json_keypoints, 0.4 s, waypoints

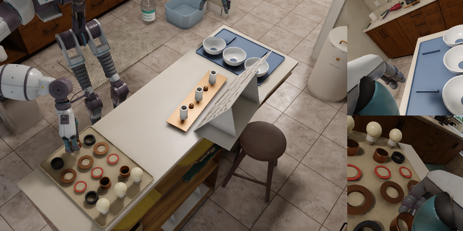R 633 -395 56, 0 1 -100, 83 -56 0, 38, tips 21 29 153, 34 86 155, 9 88 155. L 382 612 195, 1 0 -100, -70 -71 0, 119, tips 22 14 152, 34 -130 153, 9 -130 155. Camera 1557 -551 1267, -50 38 -78, 60 80 0
{"right": {"points": [632.5, -395.4, 175.6, 608.8, -378.2, 55.7, 656.6, -410.9, 55.5], "thumb": [21.2, 28.7, 153.2], "index": [33.6, 86.1, 155.0], "middle": [9.2, 87.9, 154.5]}, "left": {"points": [381.6, 612.1, 314.6, 333.3, 562.3, 194.5, 431.1, 661.1, 194.7], "thumb": [21.9, 13.5, 151.6], "index": [33.9, -130.1, 153.4], "middle": [8.7, -129.8, 154.8]}}

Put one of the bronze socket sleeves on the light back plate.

{"right": {"points": [638.6, -316.1, 222.7, 618.2, -305.6, 103.0, 656.4, -325.8, 102.5], "thumb": [22.2, 40.5, 151.1], "index": [32.7, 80.1, 153.9], "middle": [9.1, 83.1, 153.4]}, "left": {"points": [381.2, 612.6, 314.1, 332.9, 562.8, 194.0, 430.7, 661.5, 194.1], "thumb": [21.8, 13.6, 151.5], "index": [33.1, -129.6, 153.3], "middle": [8.7, -129.9, 154.8]}}
